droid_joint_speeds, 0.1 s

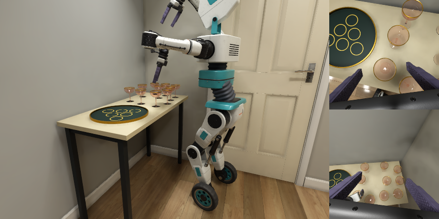R joints 145 -5 -81 51 -78 103 -123, 457 59 1384, 59 7 -80, 7 -100 -4, 128. L joints 105 59 -99 131 82 -94 108, 400 268 961, 25 19 -95, 61 -79 0, 128. Torso joints 346. Base. Camera -517 1230 1114, 63 -73 -28, -76 -65 0

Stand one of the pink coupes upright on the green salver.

[0.00, 0.00, 0.00, -0.01, 0.00, 0.00, -0.01, 0.00, -0.11, 0.01, -0.05, 0.03, -0.14, 0.08, -0.01, 0.00, -0.001, 0.000, 0.000, 0.00]
